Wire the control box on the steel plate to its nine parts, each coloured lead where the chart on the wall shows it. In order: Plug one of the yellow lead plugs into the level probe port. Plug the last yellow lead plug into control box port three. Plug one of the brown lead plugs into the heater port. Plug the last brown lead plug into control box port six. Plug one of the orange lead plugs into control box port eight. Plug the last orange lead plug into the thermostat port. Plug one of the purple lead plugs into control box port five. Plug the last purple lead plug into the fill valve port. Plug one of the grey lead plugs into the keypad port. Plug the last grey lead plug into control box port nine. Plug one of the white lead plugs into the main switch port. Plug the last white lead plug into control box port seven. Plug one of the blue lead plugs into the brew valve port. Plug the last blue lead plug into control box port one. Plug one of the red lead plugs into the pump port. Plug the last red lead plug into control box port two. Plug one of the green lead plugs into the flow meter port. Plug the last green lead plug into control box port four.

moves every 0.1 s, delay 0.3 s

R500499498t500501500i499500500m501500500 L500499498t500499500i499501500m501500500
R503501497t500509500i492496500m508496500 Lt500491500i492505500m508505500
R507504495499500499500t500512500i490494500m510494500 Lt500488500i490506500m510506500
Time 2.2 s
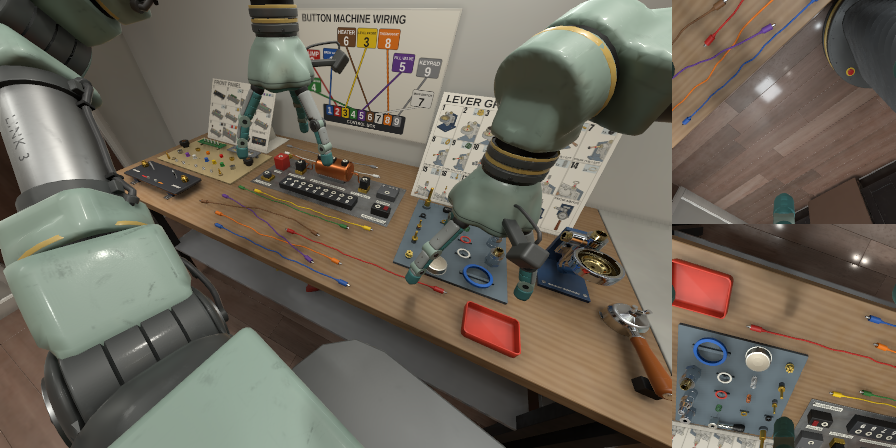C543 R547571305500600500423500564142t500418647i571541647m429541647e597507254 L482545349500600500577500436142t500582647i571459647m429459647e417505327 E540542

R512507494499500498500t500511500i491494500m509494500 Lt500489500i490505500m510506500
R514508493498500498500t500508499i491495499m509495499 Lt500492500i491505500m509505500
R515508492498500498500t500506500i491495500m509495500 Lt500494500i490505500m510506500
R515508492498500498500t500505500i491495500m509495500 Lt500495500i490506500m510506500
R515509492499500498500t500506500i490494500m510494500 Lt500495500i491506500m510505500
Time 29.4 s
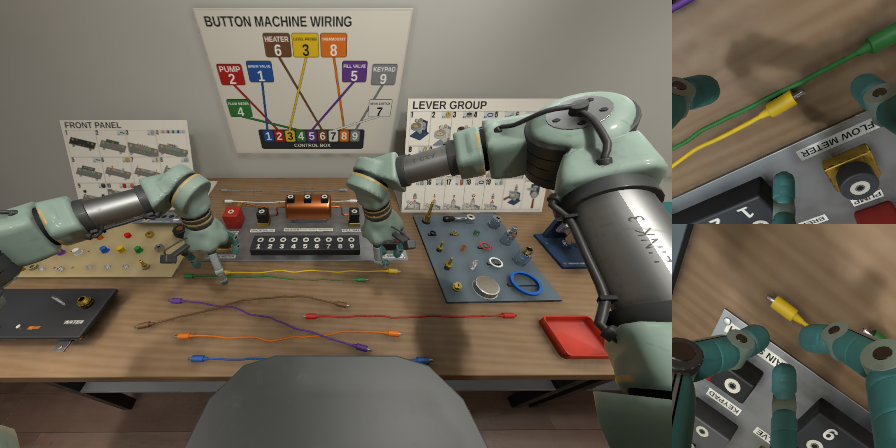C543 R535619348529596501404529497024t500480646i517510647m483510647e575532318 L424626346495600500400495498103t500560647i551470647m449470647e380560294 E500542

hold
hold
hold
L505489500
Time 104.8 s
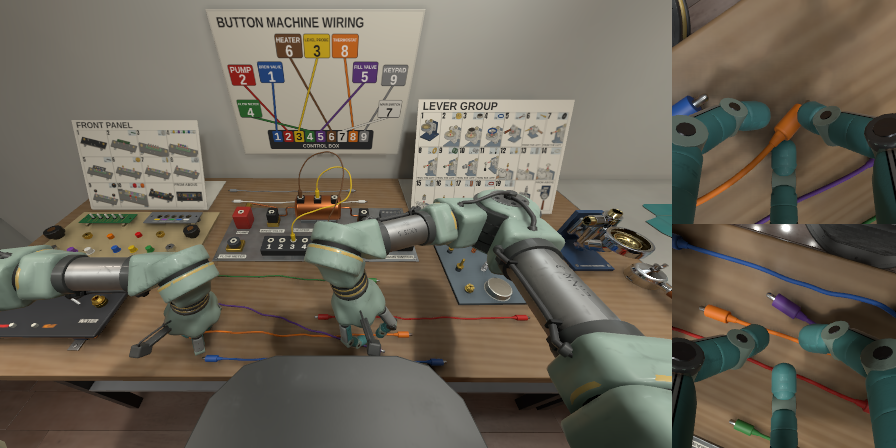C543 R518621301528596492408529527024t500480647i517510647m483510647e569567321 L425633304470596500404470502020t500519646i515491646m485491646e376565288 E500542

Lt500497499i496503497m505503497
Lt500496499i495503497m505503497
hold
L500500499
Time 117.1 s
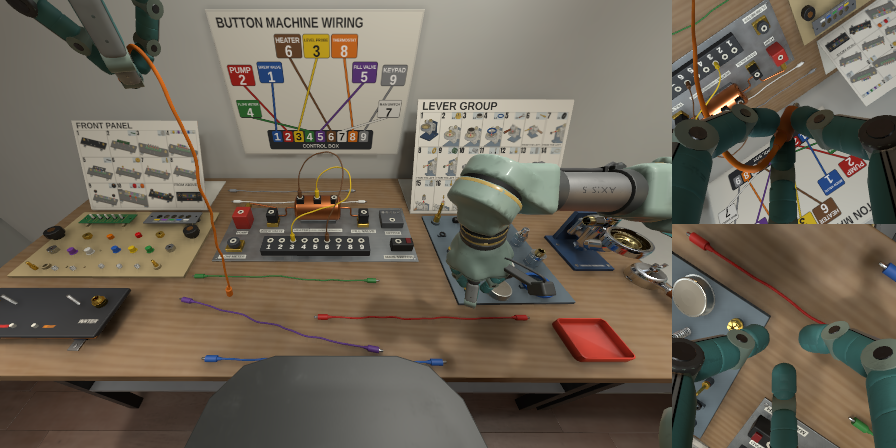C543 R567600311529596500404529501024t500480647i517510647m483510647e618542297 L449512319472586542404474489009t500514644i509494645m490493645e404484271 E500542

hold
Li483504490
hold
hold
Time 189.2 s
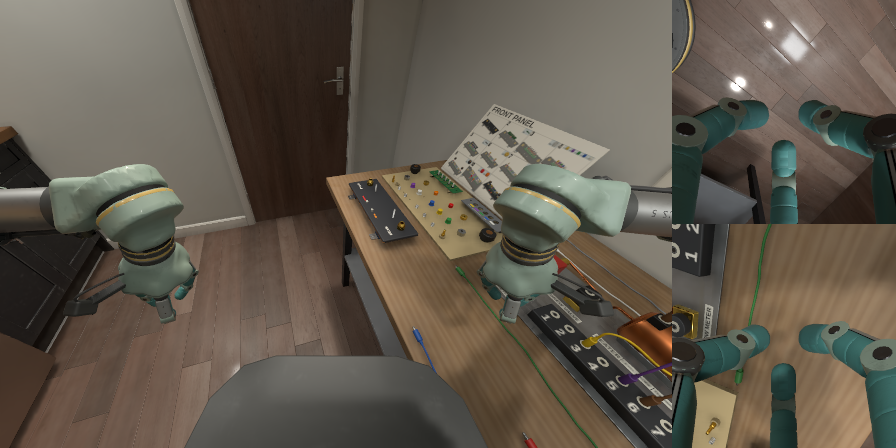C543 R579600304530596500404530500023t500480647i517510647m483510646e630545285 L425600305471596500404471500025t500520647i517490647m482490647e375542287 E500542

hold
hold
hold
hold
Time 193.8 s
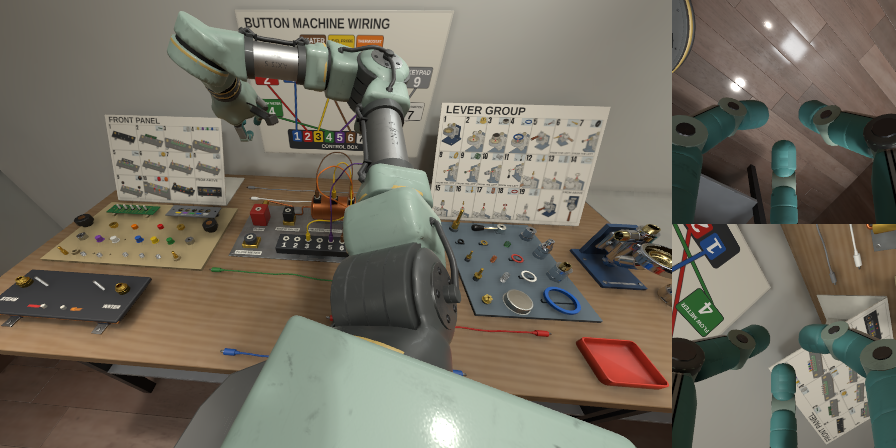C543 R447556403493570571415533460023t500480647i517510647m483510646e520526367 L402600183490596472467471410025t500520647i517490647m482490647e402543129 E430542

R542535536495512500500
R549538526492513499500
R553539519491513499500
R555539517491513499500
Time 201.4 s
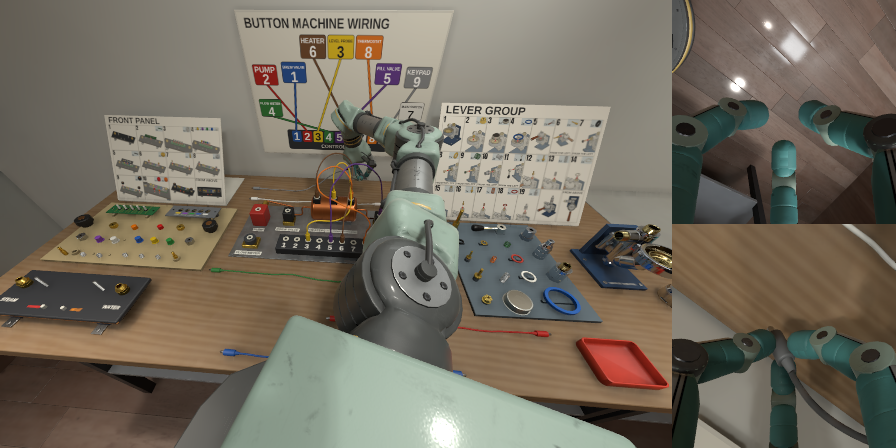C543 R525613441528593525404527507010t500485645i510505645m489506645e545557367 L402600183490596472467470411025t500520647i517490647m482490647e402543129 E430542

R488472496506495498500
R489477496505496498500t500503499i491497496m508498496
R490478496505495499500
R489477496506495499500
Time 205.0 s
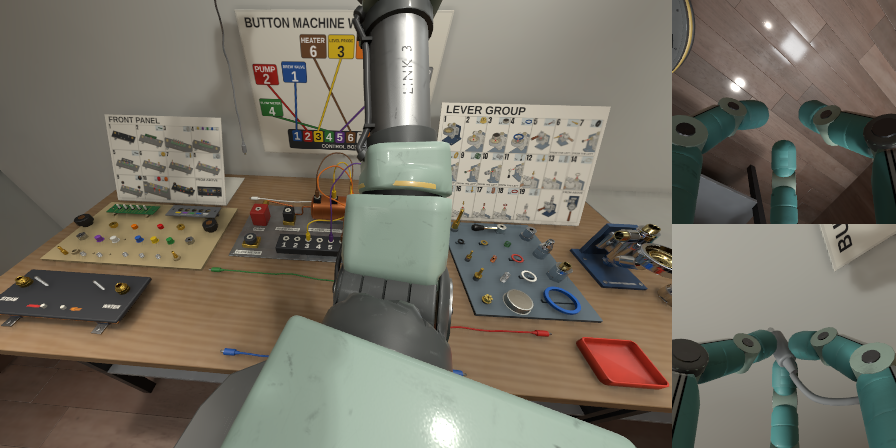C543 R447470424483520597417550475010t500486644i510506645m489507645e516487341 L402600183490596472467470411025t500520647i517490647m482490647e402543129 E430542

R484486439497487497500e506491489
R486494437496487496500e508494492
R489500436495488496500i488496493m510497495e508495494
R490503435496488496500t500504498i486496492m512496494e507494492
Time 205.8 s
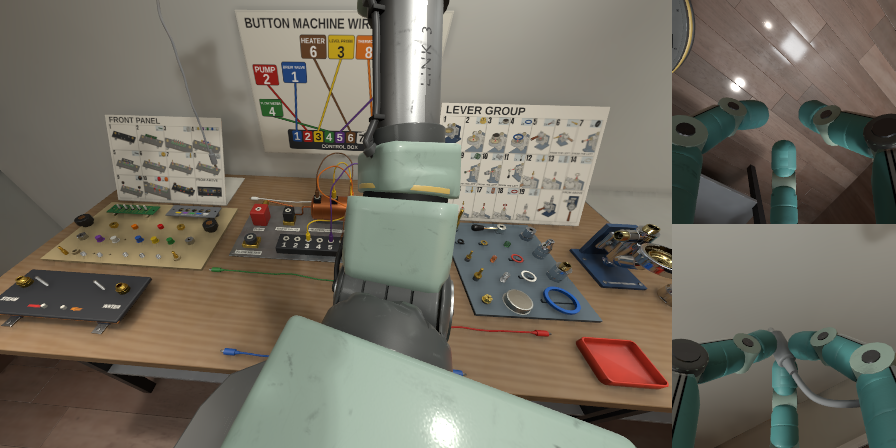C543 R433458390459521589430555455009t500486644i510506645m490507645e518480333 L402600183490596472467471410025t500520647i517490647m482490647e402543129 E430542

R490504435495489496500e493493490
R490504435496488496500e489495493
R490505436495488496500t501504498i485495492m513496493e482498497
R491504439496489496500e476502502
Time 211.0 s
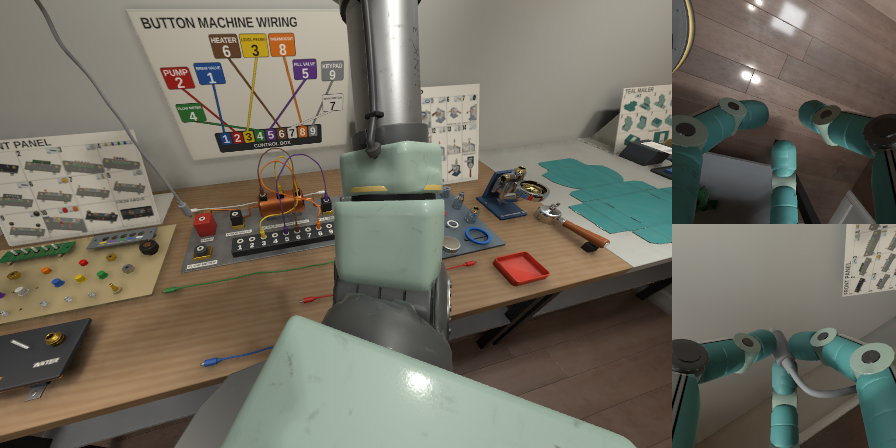C543 R423463338437536569454554430010t500485645i510506645m489507645e509479330 L402600183490596472467470411025t500520647i517490647m482490647e402543129 E430542

B515510410
Rt501501500 B515510410
Rt501501500 B514510410
B514510412
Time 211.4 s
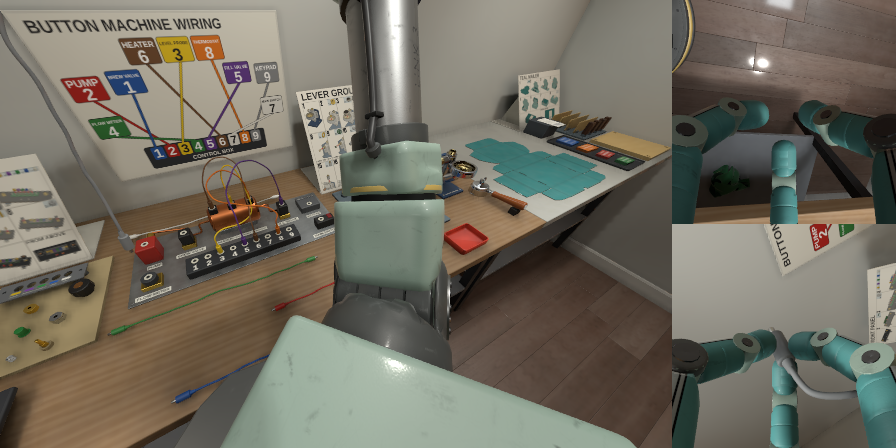C543 R423463338437536569454555430010t500486644i510506645m489507645e509479331 L402600183490596472467471410025t500520647i517490647m482490647e402543130 E430542

Rt501502499 B514510414
Rt501502499 B514510418
Rt501502499 B513509421
Rt501501499 B512509426
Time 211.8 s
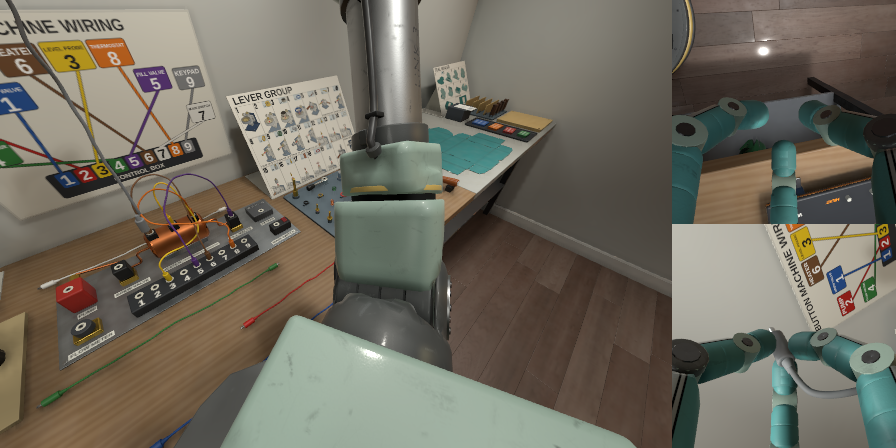C543 R423463338437536569454554430010t500485645i510506645m489507645e509479331 L402600183490596472467471410025t500520647i517490647m482490647e402543130 E430542

Rt501501499m510498495 B511508431
B510507437
Rt501502500 B509506443
Rt501502500 B507506450
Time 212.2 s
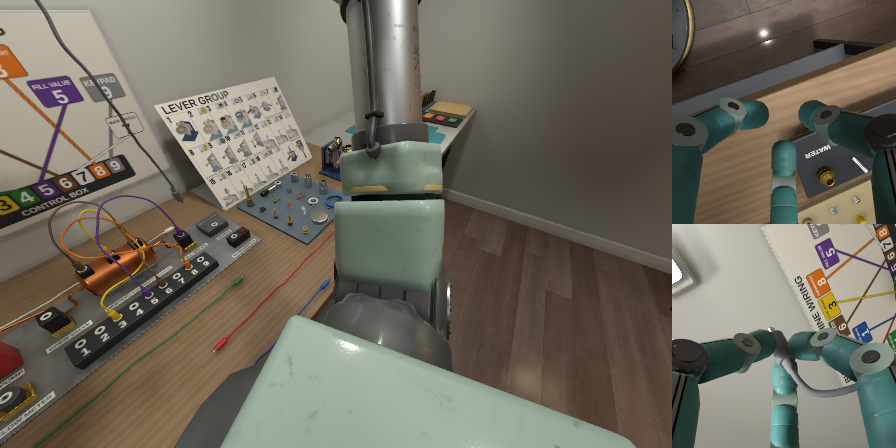C543 R423463338437536569454554430010t500485644i510506645m489507645e511479330 L403600183490596472467471410025t500520647i517490647m482490647e399543132 E430542

Rt501502500 B506506458
Rt501501499 B505505466
Rt501501499 B504503475
Rt501501499 B503502483
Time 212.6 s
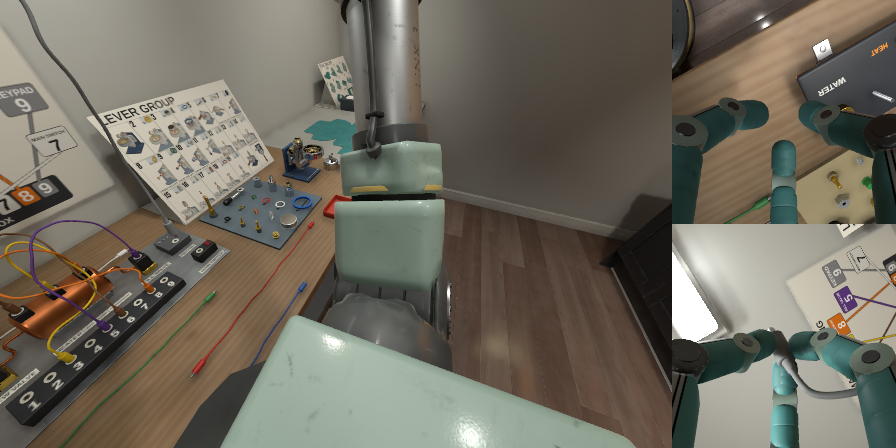C543 R423463338437536569454554430010t500485645i510506645m490507645e509479331 L403600183490596472467471410025t500520647i517490647m482490647e402543129 E430542

Rt501502500 B502501491
Rt501502500
Rt501502500
Rt501501499
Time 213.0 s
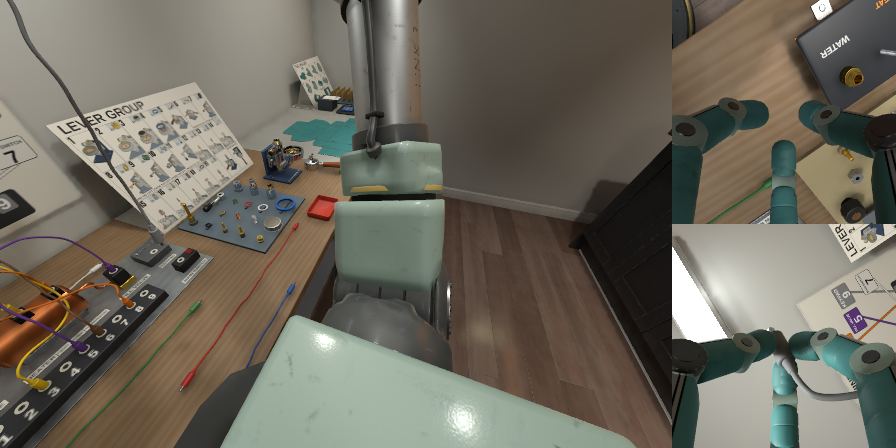C543 R423463338437536569454554430010t500485644i510506645m490507645e509479331 L403600183490596472467471410025t500520647i517490647m482490647e402543130 E430542

Rt501501499
Rt501501499
Rt501502499
Rt501502500
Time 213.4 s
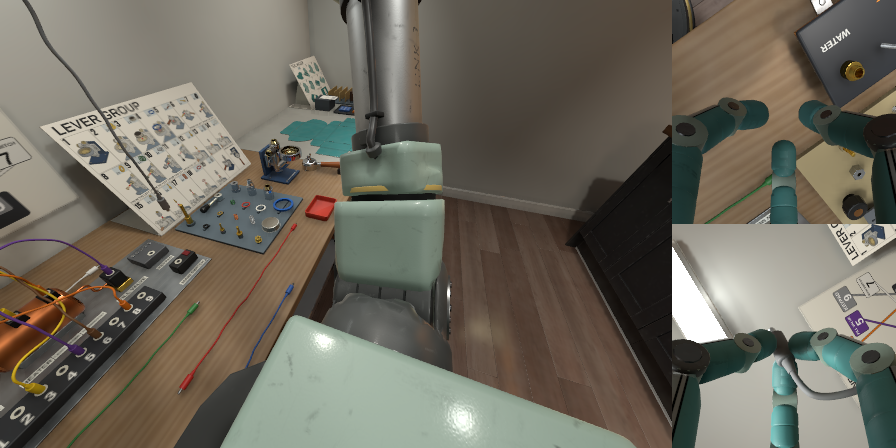C543 R423463338437536569454554430010t500486645i510506645m490507645e509479331 L402600183490596472467471410025t500520647i517490647m482490647e402543130 E430542

Rt501502500
Rt501501500
Rt501501499
Rt501501499
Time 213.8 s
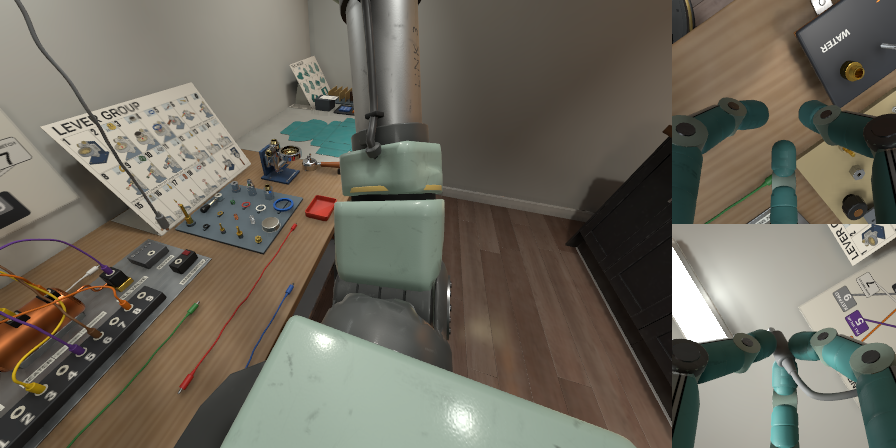C543 R423463338437536569454554430010t500486644i510506645m490507645e509479331 L402600183490596472467471410025t500520647i517490647m482490647e402543130 E430542

Rt501502499
Rt501502499
Rt501502499
Rt501501499
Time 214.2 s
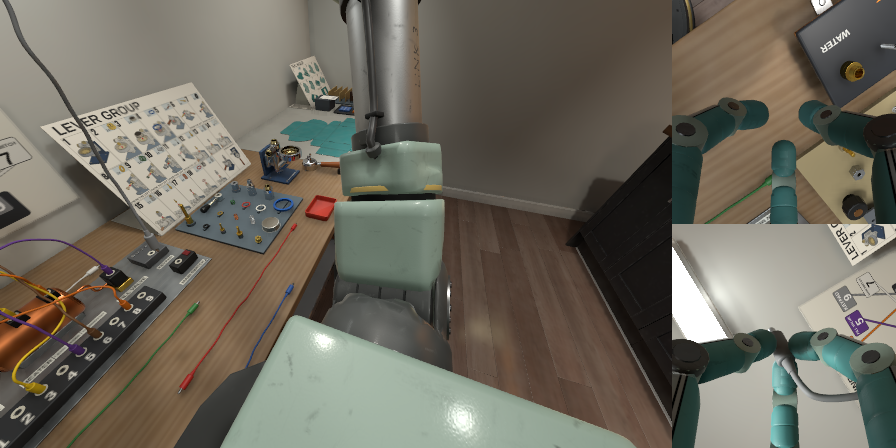C543 R423463338437536569454554430010t500485645i510506645m490507645e509479331 L402600183490596472467471410025t500520647i517490647m482490647e402543130 E430542

Rt501501500
Rt501501500
Rt501502500
Rt501502499
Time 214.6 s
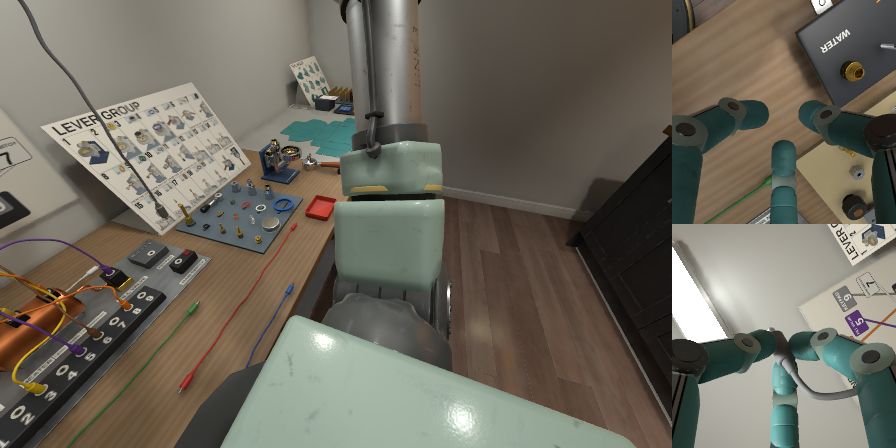C543 R423463338437536569454554430010t500486644i510506645m490507645e509479331 L402600183490596472467471410025t500520647i517490647m482490647e402543130 E430542

Rt501502499
Rt501502499
Rt501501499
Rt501501499
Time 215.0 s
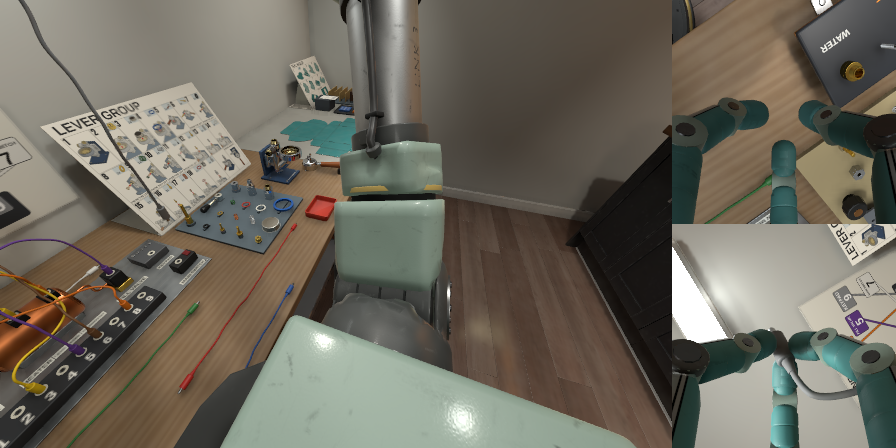C543 R423463338437536569454554430010t500486645i510506645m490507645e509479331 L402600183490596472467471410025t500520647i517490647m482490647e402543130 E430542

Rt501501499
Rt501502500
Rt501502500
Rt501502500
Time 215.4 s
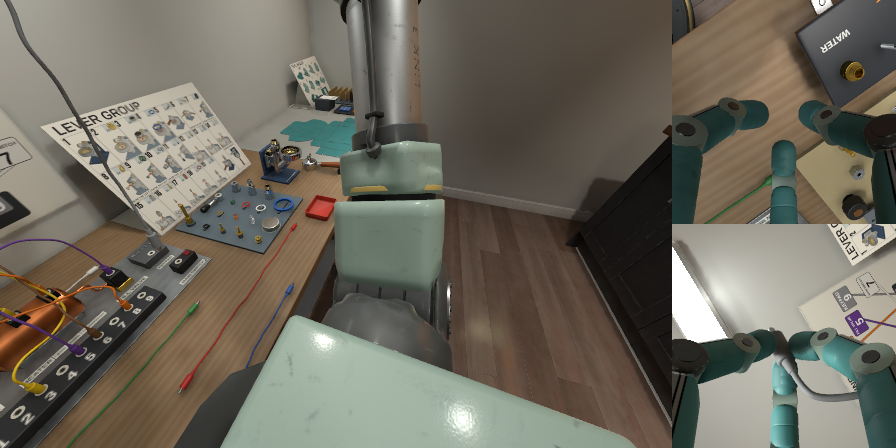C543 R423463338437536569454554430010t500485644i510506645m490507645e509479331 L402600183490596472467471410025t500520647i517490647m482490647e402543130 E430542

Rt501502499
Rt501501499
Rt501501499
Rt501501499
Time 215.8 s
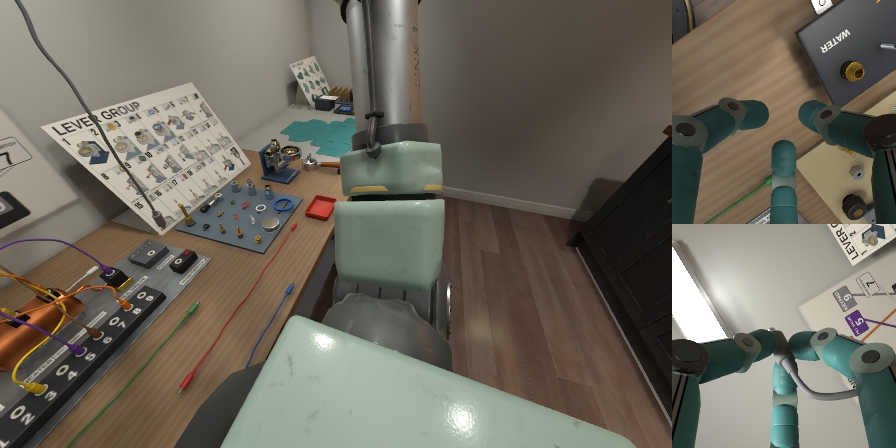C543 R423463338437536569454554430010t500486645i510506645m490507645e509479331 L402600183490596472467471410025t500520647i517490647m482490647e402543130 E430542

Rt501502500m509498496
Rt501502500
Rt501502500
Rt501502499
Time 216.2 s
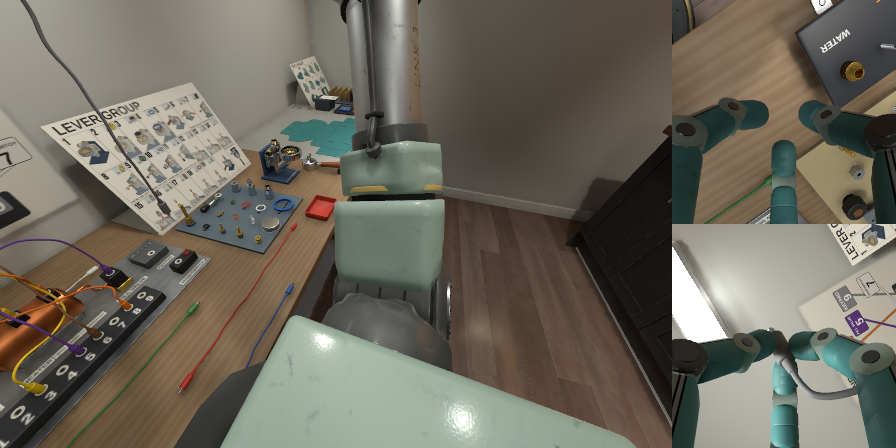C543 R423463338437536569454554430010t500485644i510506645m490507645e509479331 L402600183490596472467471410025t500520647i517490647m482490647e402543130 E430542

Rt501502499
Rt501501499
Rt501501499
Rt501501499
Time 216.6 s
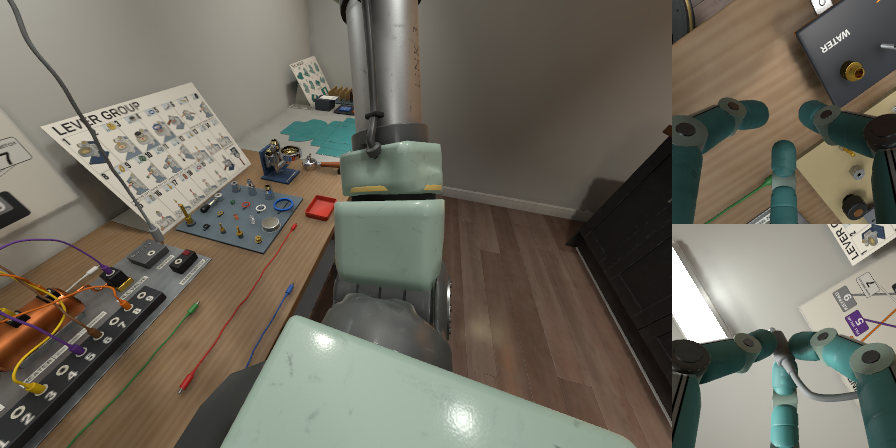C543 R423463338437536569454554430010t500486645i510506645m489507645e509479331 L402600183490596472467471410025t500520647i517490647m482490647e402543130 E430542

Rt501502499
Rt501502499
Rt501502499 E505500
Rt501502499 E524500
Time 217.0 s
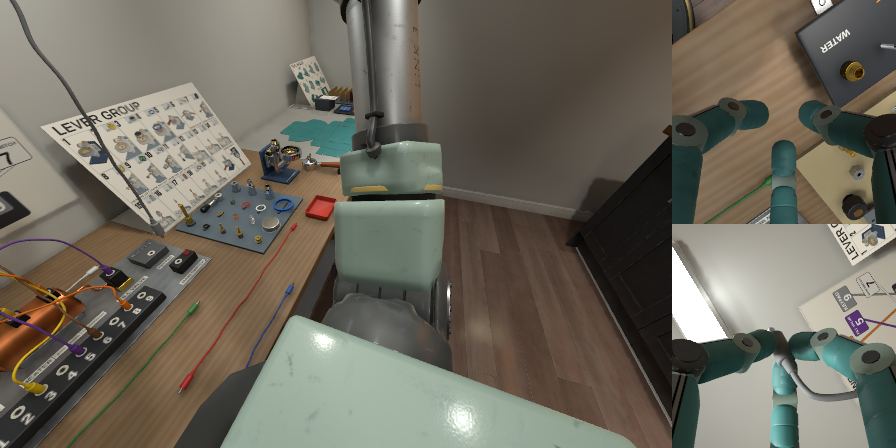C543 R423463338437536569454554430010t500485644i510506645m489507645e509479331 L402600183490596472467471410025t500520647i517490647m482490647e402543130 E430542

Rt501502499 E555500
Rt501501499m510498495 E590500
Rt501501499 E621500
Rt501501500 E644500
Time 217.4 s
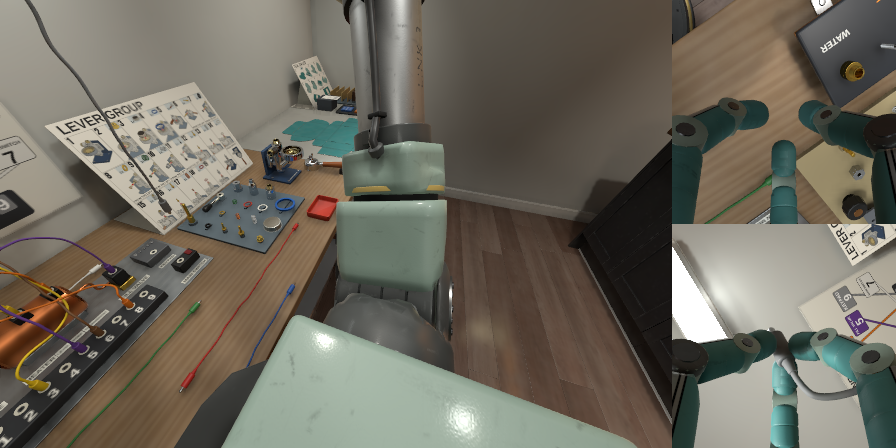C543 R425463339439536570453554431010t500486644i510507645m489507645e511479331 L402600185489596473465471411025t500520647i517490647m482490647e400543132 E432542

Rt501502500 E656500
Rt501502500 E655500
Rt501502499 E642500
Rt501502499 E618500
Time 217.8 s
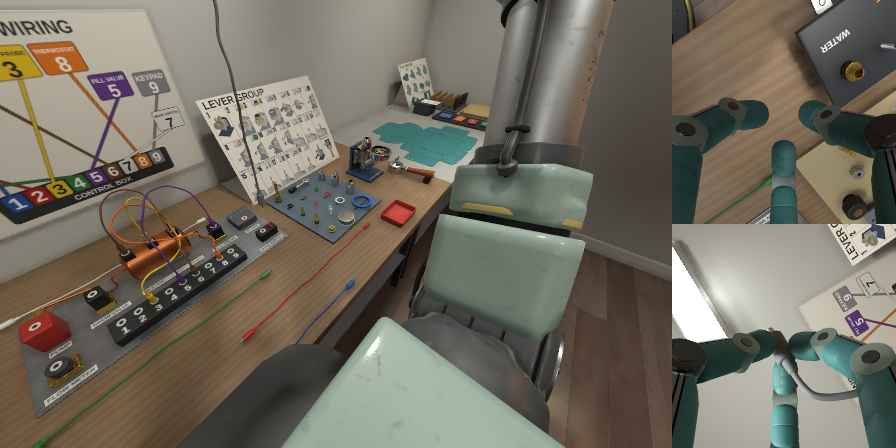C543 R477463361473536589429554456010t500485644i510506645m490507645e552479317 L393600229479596479432471433025t500520647i517490647m482490647e369543181 E456542

Rt501501499 E585500
Rt501501499
Rt501501499
Rt501502499
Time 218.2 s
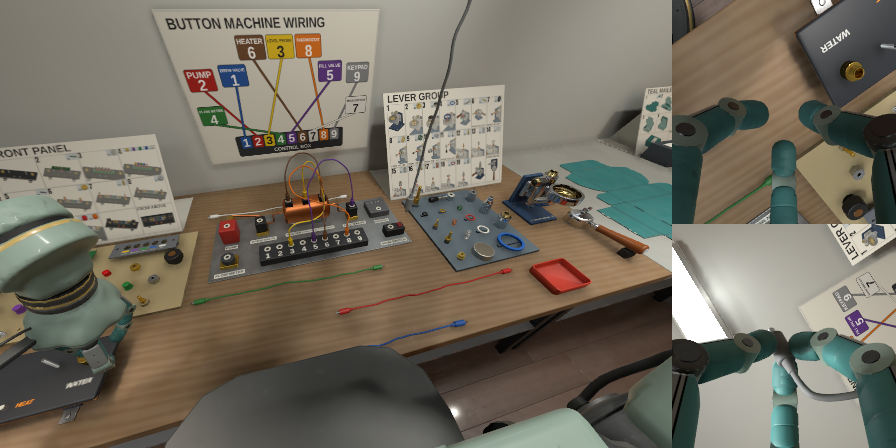C543 R557463351528536589416554504010t500486644i510507645m490507645e594479273 L412600291471596495406471484025t500520647i517490647m482490647e366543264 E490542

Rt501502500
Rt501502500
Rt501502500
Rt501501499
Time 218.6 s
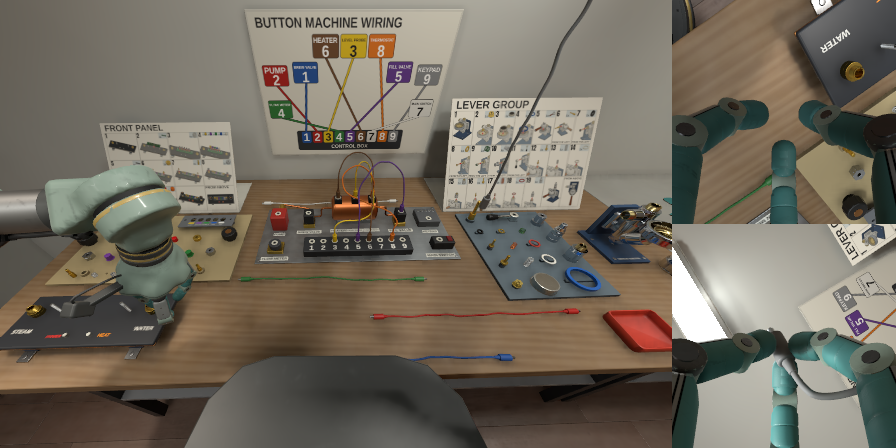C543 R576463339543536583418554518010t500485644i510506645m490507645e600479256 L424600305471596500404471500025t500520647i517490647m482490647e374543286 E500542

Rt501501499
Rt501501499
Rt501502499
Rt501502499
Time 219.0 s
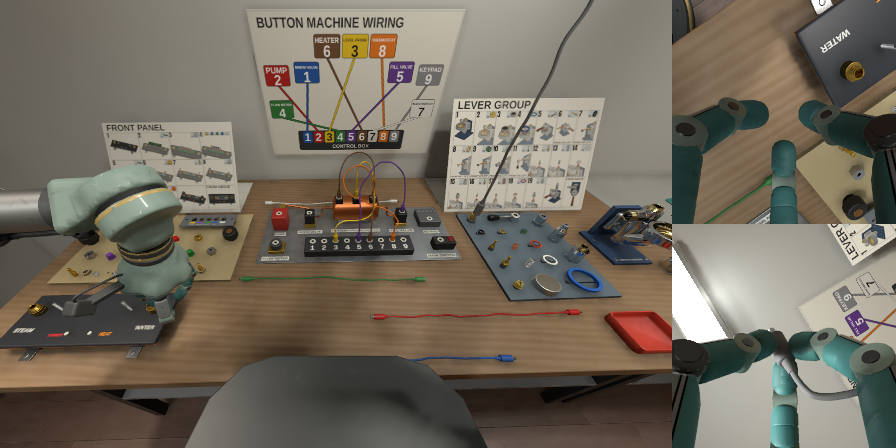C543 R577463339543536583418554518010t500486645i510506645m490507645e600479256 L424600305471596500404471500025t500520647i517490647m482490647e374543286 E500542

Rt501502499
Rt501501500
Rt501501500
Rt501501500
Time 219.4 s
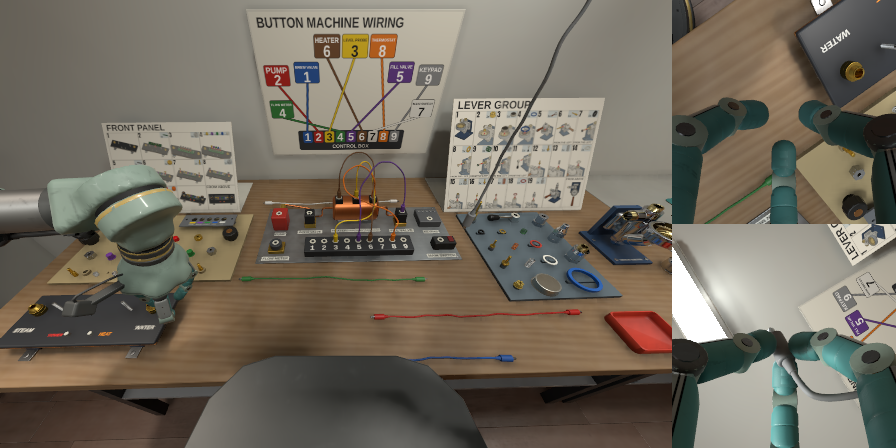C543 R577463339543536583418554518010t500485644i510506645m490507645e600479256 L424600305471596500404471500025t500520647i517490647m482490647e374543286 E500542

Rt501502499
Rt501502499
Rt501502499
Rt501501499
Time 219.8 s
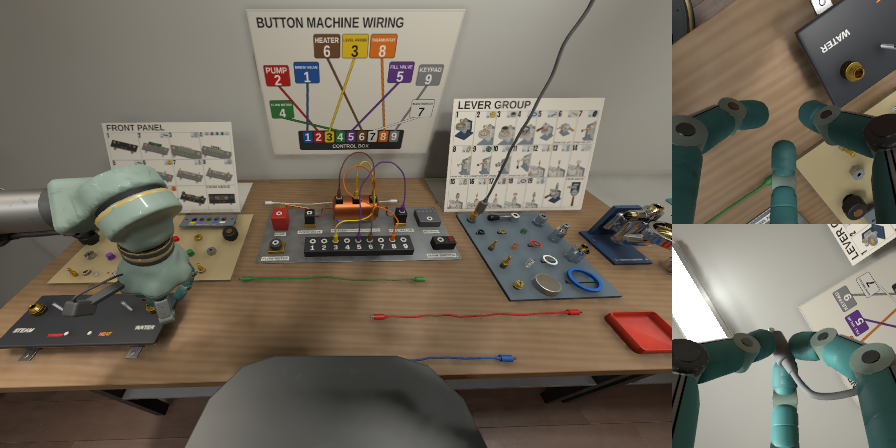C543 R577463339543536583418554518010t500485645i510506645m490507645e600479256 L424600305471596500404471500025t500520647i517490647m482490647e374543286 E500542

Rt501501499
hold
Rt501502500
Rt501502500
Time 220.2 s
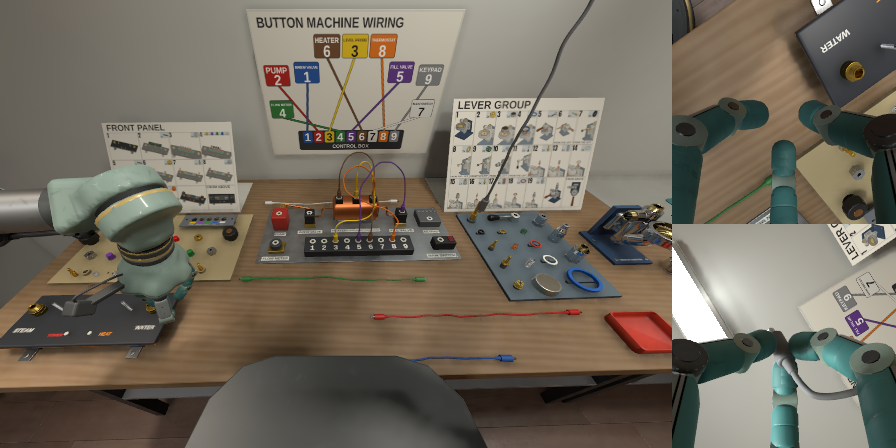C543 R577463339543536583418554518010t500485644i510506645m490507645e600479256 L424600305471596500404471500025t500520647i517490647m482490647e374543286 E500542

Rt501502500
Rt501501499
Rt501501499
Rt501501499
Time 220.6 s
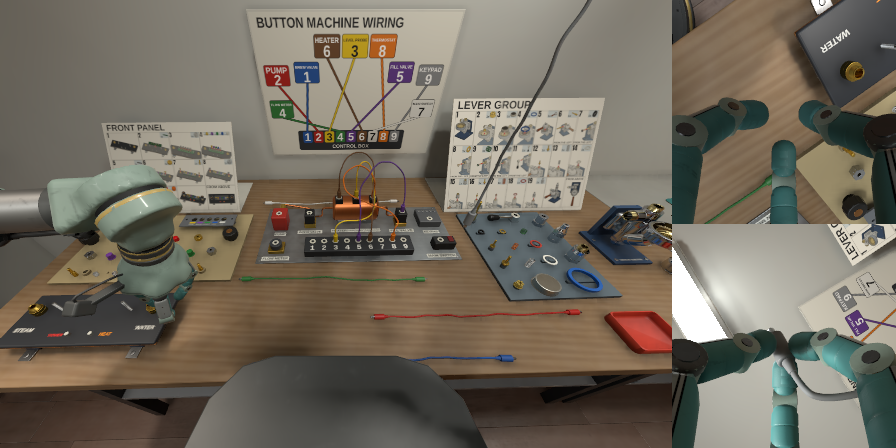C543 R577463339543536583418554518010t500486645i510506645m490507645e600479256 L424600305471596500404471500025t500520647i517490647m482490647e374543286 E500542

R501498497
R512493485503502502500t501502500
R526486470506505505500t501502500
R540480456509507507500t501502500
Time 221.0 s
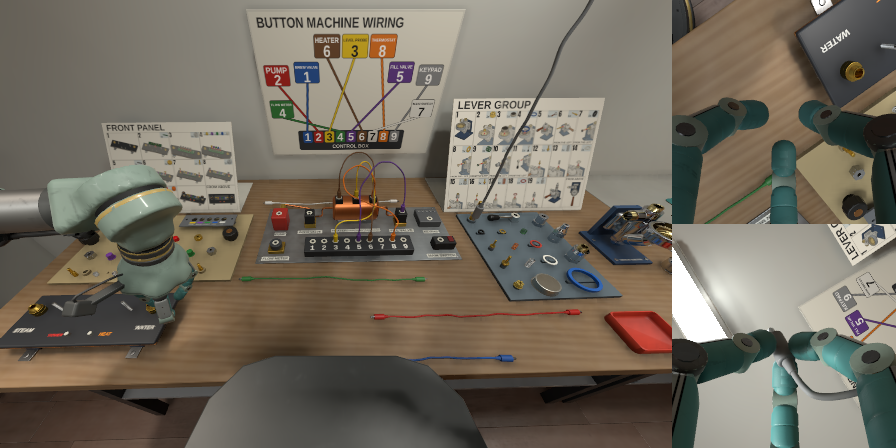C543 R577463339543536583418554518010t500485644i510506645m490507645e600479256 L424600305471596500404471500025t500520647i517490647m482490647e374543286 E500542

R546477448510508508500t501501499
R547476447510508508500t501501499e524510465
R546477448511509508500t501501499
R545479449511508509500t501502499
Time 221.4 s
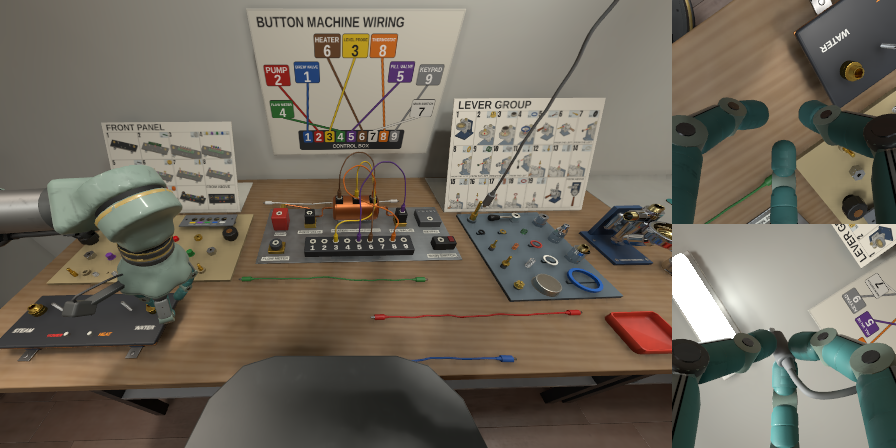C543 R583459332545534583417550524010t500486645i510506645m490507645e604479250 L424600305471596500404471500025t500520647i517490647m482490647e374543286 E500542

R546482448511508509500t501502499
R546487445511507510500t501502499
R547491443511507511500t501501500
R546496442511506512500t501501500
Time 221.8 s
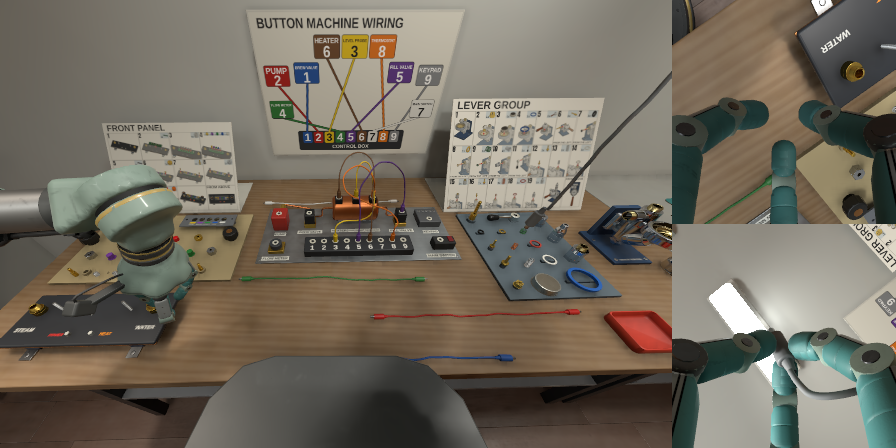C543 R598452316549528582416539537010t500485644i510506645m490507645e611483238 L424600305471596500404471500025t500520647i517490647m482490647e374543287 E500542

R546499443511506513500t501501500e519524460
R546502444511506513500t501502499e519527461
R546505445512505514500t501502499e518529462
R545510445513504515500t501502499e521535466
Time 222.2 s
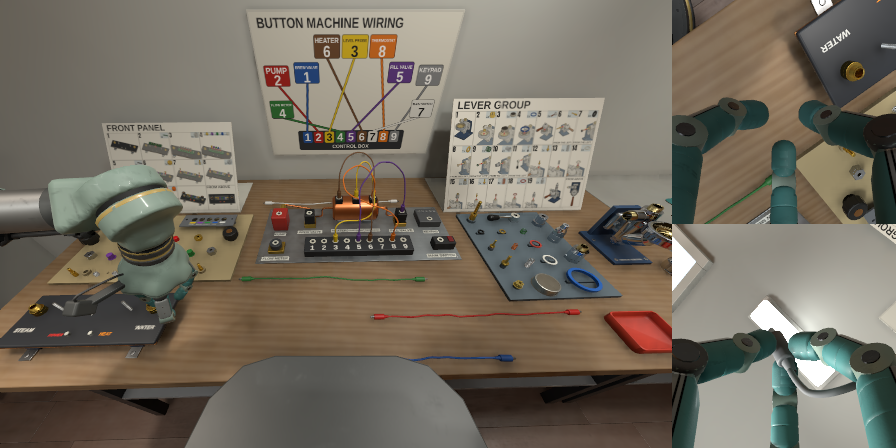C543 R613449298552524582415523548010t500485644i510506645m490507645e619489226 L424600305471596500404471500025t500520647i517490647m482490647e374543287 E500542

R545516446513502516500t500505498i492495496m508495496e523541471
R545522448514501517500i491494495m509494495e524545475
R545527450514500518500t500507497i489493494m510493494e523549479
R542530455514498518500t500508496i487493492m512493493
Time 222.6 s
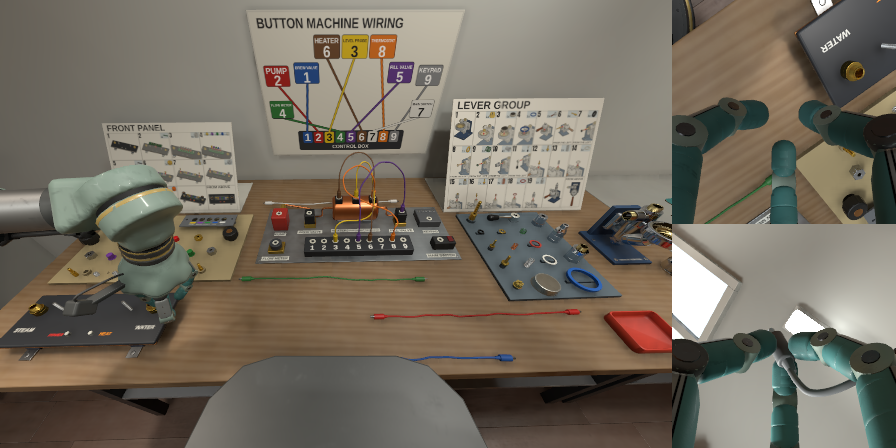C543 R628450281553521582416503554010t500486644i510506645m490507645e625499213 L424600305471596500404471500025t500520647i517490647m482490647e374543287 E500542

R538532460514495518500t500509496m513493493
R534533466515493518500i487493492e522553499
R530534471515493518500e520552503
R521526480511494514500i486493492e514540504
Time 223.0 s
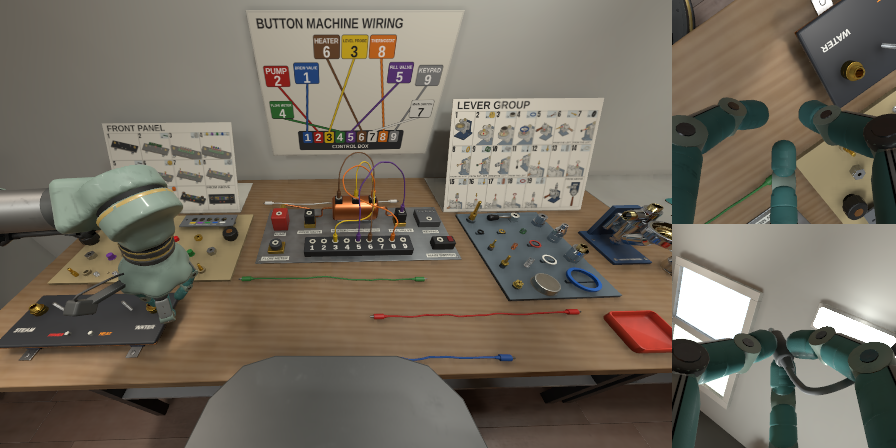C543 R642458265549517585418478552009t500486644i510505645m489505644e633514206 L424600305471596500404471500025t500520647i517490647m482490647e374543287 E500542

R511515488e507522503
Re502507501
Rt500506498i490496495m509495495
Rt500505498m508496496
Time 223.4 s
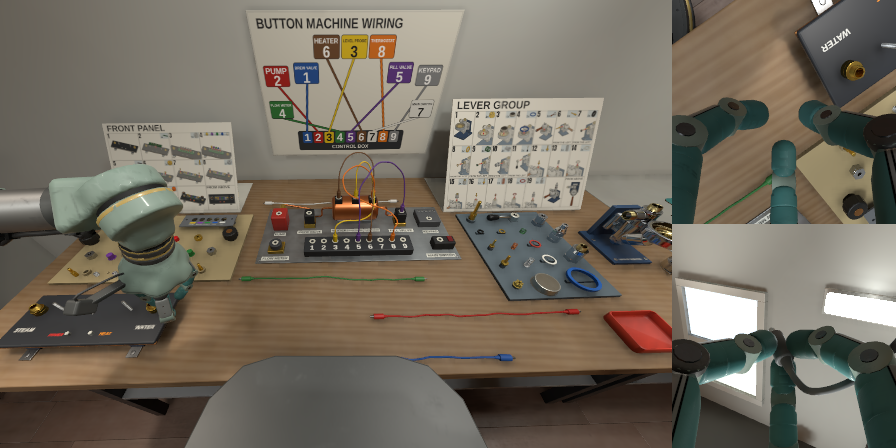C543 R653469255539511591421454540008t500486645i510505645m490505645e639531206 L424600305471596500404471500025t500520647i517490647m482490647e374543287 E500542

hold
Rt500506497m509496495
hold
hold
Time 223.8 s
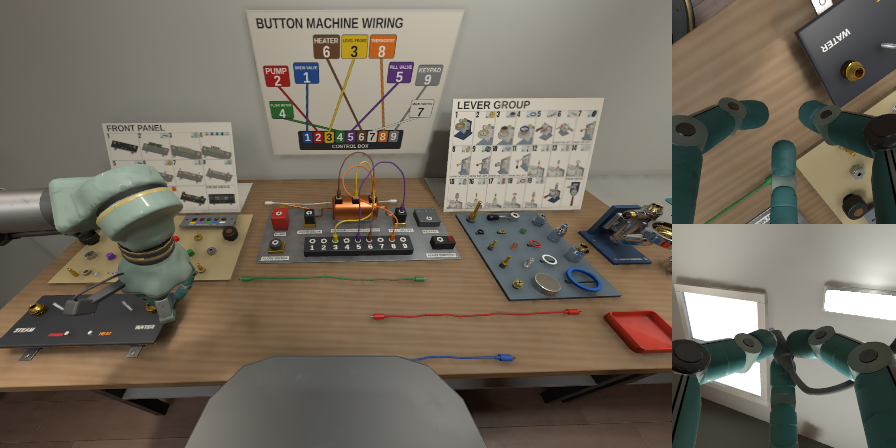C543 R654471254538511592421452538009t500486645i510505645m490505645e640533206 L424600305471596500404471500025t500520647i517490647m482490647e374543287 E500542

hold
R498498498
hold
hold
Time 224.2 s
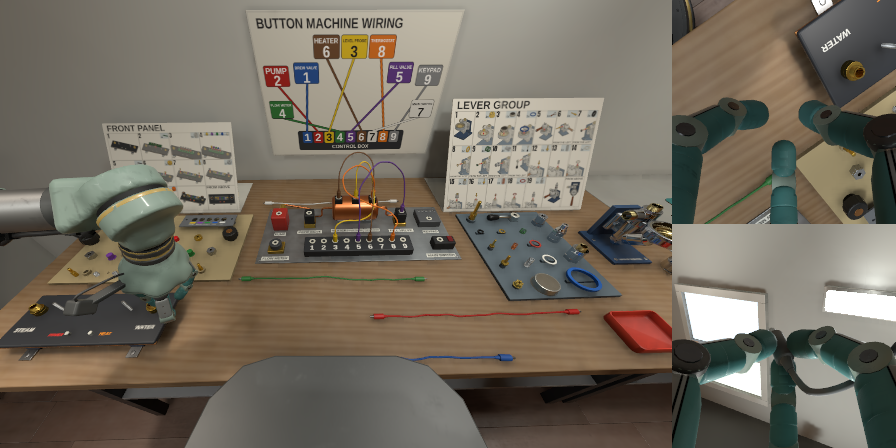C543 R654471254538511592421452538009t500486645i510505645m490505645e640533206 L424600305470596500404470500025t500520647i517490647m482490647e374543287 E500542

hold
R505514510499497506500e504510505
R510528522497493512500e508520513
R511540537496489517500e511526521
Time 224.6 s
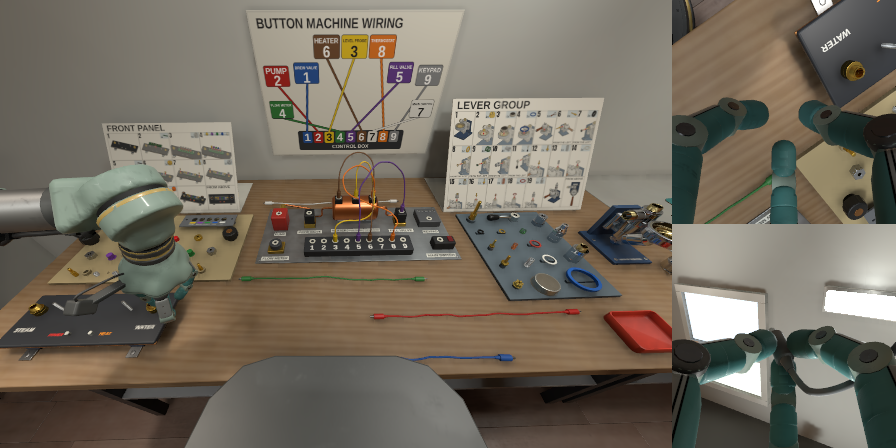C543 R654471254538511592421452538009t500486645i510505645m490506645e640533206 L424600305470596500404470500025t500520647i517490647m482490647e374543287 E500542

R507543545494487519500i489495494m510495495e511525527
R500541550493487519500t500508497i488494494m511494494e510523531
R494537549493487517500t500506498i490495495m509495496e509519533
R492524535495491512500e506513526
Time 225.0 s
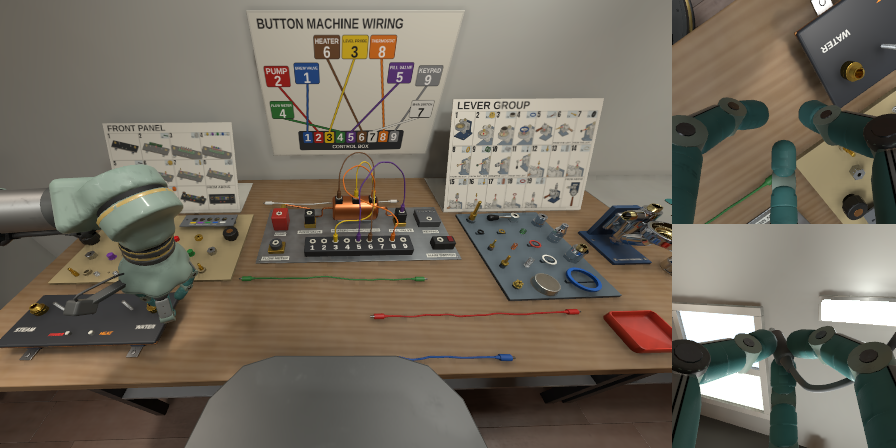C543 R656478260531516594424445535009t500486645i510505645m490506645e642538210 L424600305471596500404471500025t500520647i517490647m482490647e374543287 E500542

Rm510495495
R496503504499498502500t500508497i488495494m511494494
Rt500507497i489495495m510495495
hold
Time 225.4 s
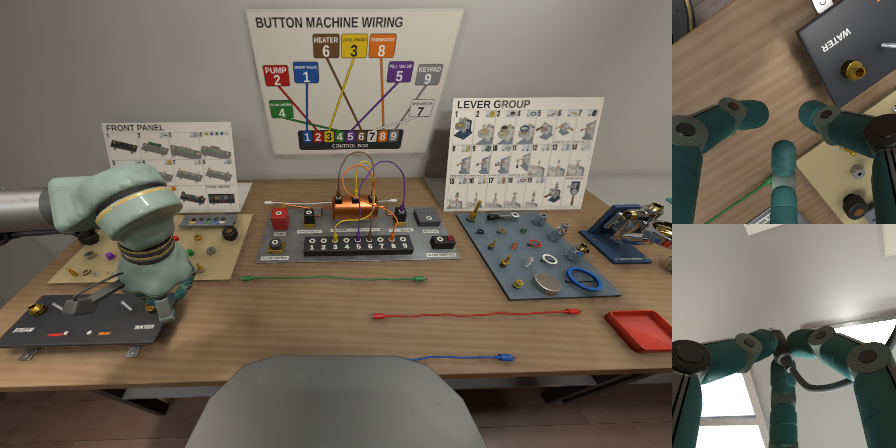C543 R655491276512528595432432529009t500486646i510505646m490505645e645545220 L424600305470596500404470500025t500520647i517490647m482490647e374543287 E500542

Ri489495494
hold
hold
R499498499
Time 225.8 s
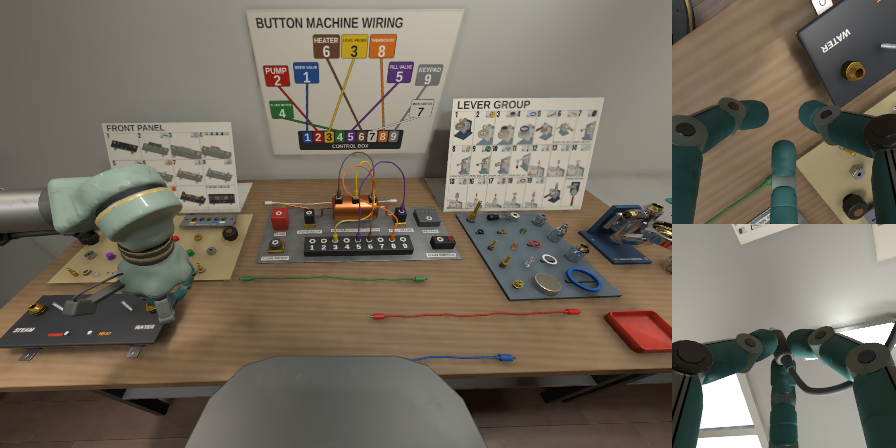C543 R654492277511528595433432528009t500486646i510505646m490506646e645545221 L424600305470596500404470500025t500520647i517490647m482490647e374543287 E500542

hold
R496501506499498501500
R489508521498492505500
R480513537497487508500
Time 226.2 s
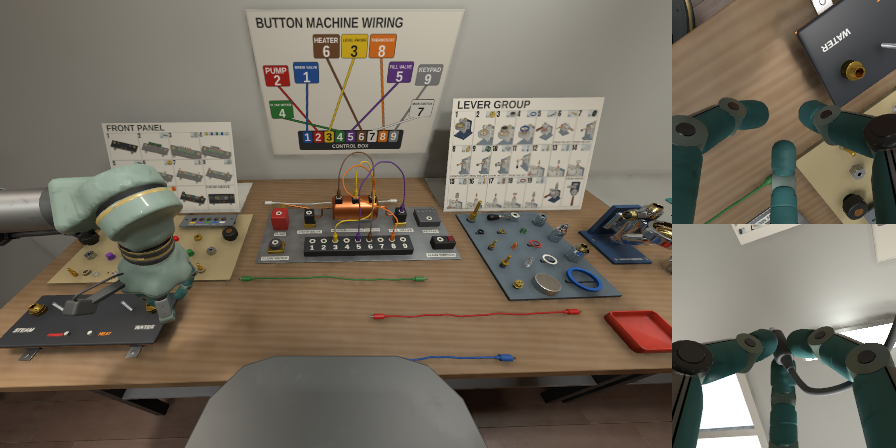C543 R654492277511529595432432528009t500486646i510505646m490506646e645545221 L424600305470596500404470500025t500520647i517490647m482490647e374543287 E500542

R472515548496484509500
R466513551496484508500
R461509549495484507500
R463505540496486505500
